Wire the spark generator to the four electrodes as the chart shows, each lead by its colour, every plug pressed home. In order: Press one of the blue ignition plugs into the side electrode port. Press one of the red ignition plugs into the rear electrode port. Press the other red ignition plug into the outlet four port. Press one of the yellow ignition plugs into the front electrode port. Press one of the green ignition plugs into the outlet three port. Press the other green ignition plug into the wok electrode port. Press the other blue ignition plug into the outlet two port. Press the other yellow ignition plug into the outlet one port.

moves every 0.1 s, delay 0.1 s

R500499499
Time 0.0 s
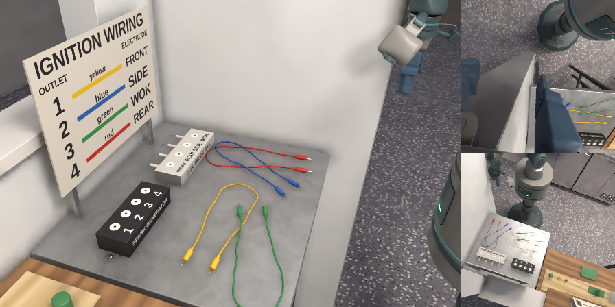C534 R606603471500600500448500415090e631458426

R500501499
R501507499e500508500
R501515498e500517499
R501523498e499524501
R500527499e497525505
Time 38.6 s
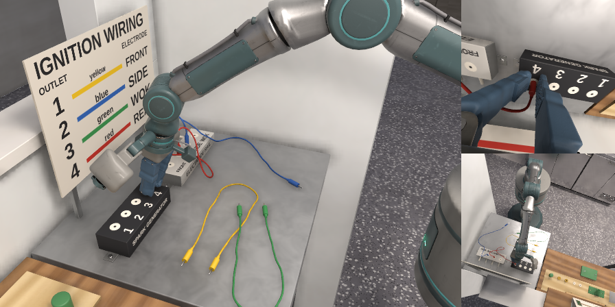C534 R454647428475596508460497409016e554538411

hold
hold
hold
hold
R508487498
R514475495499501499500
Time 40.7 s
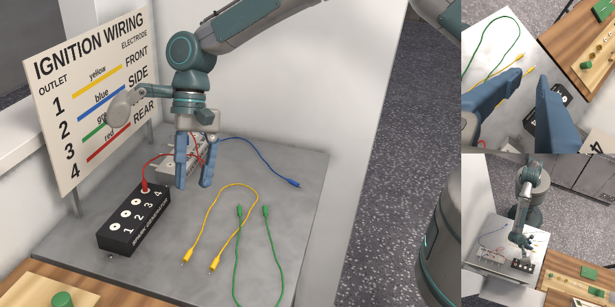C534 R479624400492585448403482485030e565521416

R501527487481523502500
R500528491481523503500
R500528493481523504500
R499528496482523505500
R499527498483523506500
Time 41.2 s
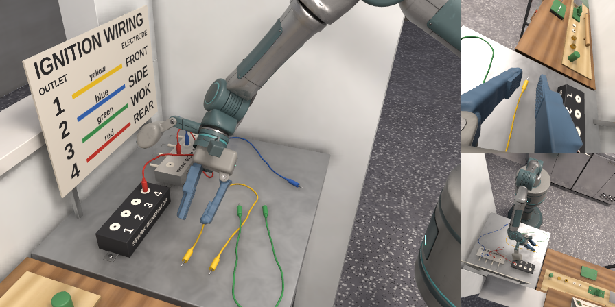C534 R479638394465564431406482530030e563526422

R499524500485521506500
R500520502488517506500
R500514503492511505500
R501510503496507503500
hold
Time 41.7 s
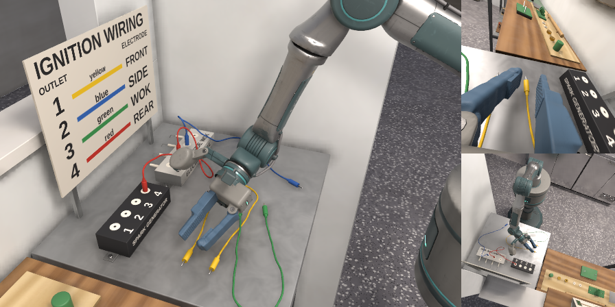C534 R478650394439544434423485562030e558536425

hold
hold
R501499500
hold
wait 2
R501501497499501500492
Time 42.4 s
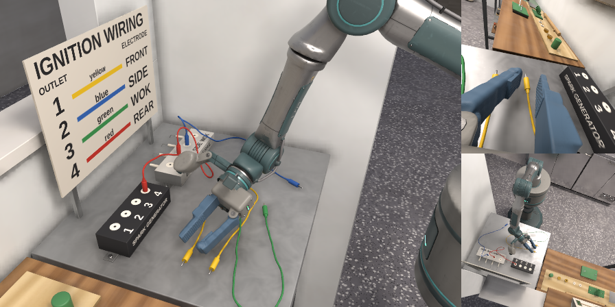C534 R478651394436542435425485564030e557537425

R500504494499501500490
R500505493500501500500
R500503494
R500503496500501500500
R499505497
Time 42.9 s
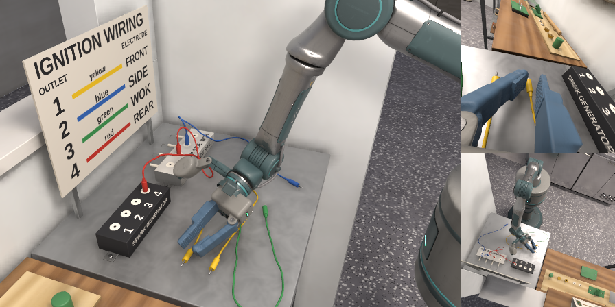C534 R478654392436542436426485565020e556539424

R498505497
R499504497
R500504498
R501504500
R500503500
